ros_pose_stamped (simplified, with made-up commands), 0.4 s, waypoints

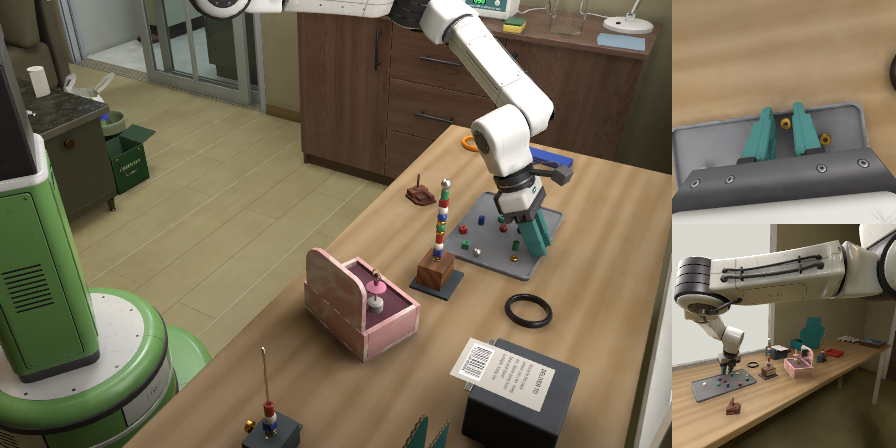R 766 -432 783, 27 -40 -87, -83 -56 0, 24. Base. Camera 60 -1052 1413, 36 75 -56, 90 -43 0
pose: {position: {x: 0.7660, y: -0.4323, z: 0.7834}, orientation: {x: 0.855, y: -0.455, z: 0.222, w: 0.116}}
gripper: {position: 0.0239}
base: {forward: 0.0000, left: 0.0000, turn_left: 0.000}

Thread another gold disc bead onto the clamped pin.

pose: {position: {x: 0.7659, y: -0.4322, z: 0.7832}, orientation: {x: 0.855, y: -0.455, z: 0.222, w: 0.116}}
gripper: {position: 0.0099}
